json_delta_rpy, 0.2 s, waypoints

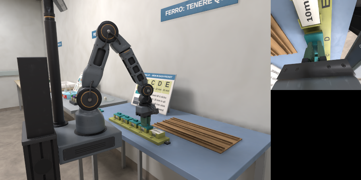R 342 -70 53, 1 0 -100, -99 -11 -1, 13. Base. Camera -182 -823 395, 52 84 -17, 85 -53 -2

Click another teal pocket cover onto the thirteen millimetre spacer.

{"arm": {"position": {"x": 0.1, "y": 0.1, "z": 1.9}, "rotation": {"roll": 0.0, "pitch": 0.1, "yaw": -0.1}, "grip": 0.25}, "base": {"forward": 0.1, "left": 0.0, "turn_left": 0.0}}
